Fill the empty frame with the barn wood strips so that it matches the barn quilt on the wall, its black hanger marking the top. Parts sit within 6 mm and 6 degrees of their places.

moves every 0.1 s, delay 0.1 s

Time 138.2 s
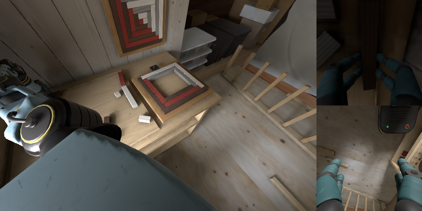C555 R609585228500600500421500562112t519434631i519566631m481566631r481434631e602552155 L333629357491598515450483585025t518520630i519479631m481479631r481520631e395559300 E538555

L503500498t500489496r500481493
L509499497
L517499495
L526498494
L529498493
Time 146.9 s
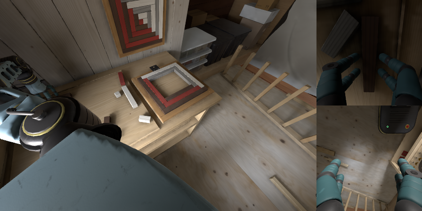C555 R609585228500600500421500562112t519434631i519566631m481566631r481434631e602552155 L346628352500600500456500590033t518525631i519476631m481475631r481524631e392555294 E538555

Lt500495500i500506500m500505500r500494500
Lt500495500i500506500m500505500r500494500
Lt500497500i500501500m500505500r500499500
L500500499t500497499i500506498m500505499r500494498
Lt500492497i500514495m500513496r500486495
Lt500487495i500521491m500520492r500479491
L500494500t500487495i500521491m500520492r500479491
L500485500i500521492r500480492
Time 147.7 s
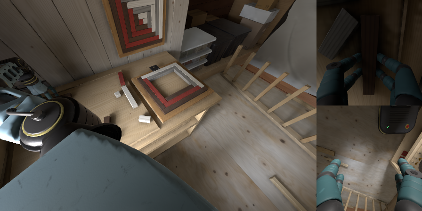C555 R609585228500600500421500562112t519434631i519566631m481566631r481434631e602552155 L346629352500600500457500590024t518520631i519480631m481479631r481520631e392555294 E538555

L506475500
L516466501500502500500
L531466503500505501500
L548472506500511500500e494486473
L562483509500515500500e495492478
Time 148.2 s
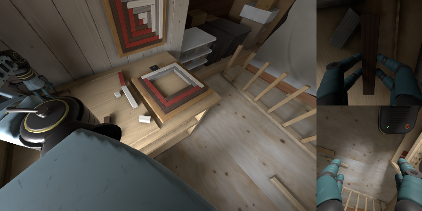C555 R609585228500600500421500562112t519434631i519566631m481566631r481434631e602552155 L350620353500600500458500591024t518520630i519480631m481480631r481520631e390550289 E538555

L570491510500518499500
L572497511500519499500
L573499510500520499500
L573500510500520499500e500500504
L573500510499520499500
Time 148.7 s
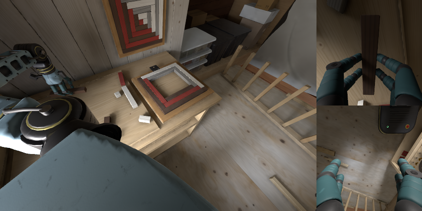C555 R609585228500600500421500562112t519434631i519566631m481566631r481434631e602552155 L380616357499600501484499599024t518520630i519480631m481480631r481520631e389547282 E538555

L573500511499519499500
L573500511500519499500
L573500511500519499500e505504522
L573500510500520499500
L573500510500520499500
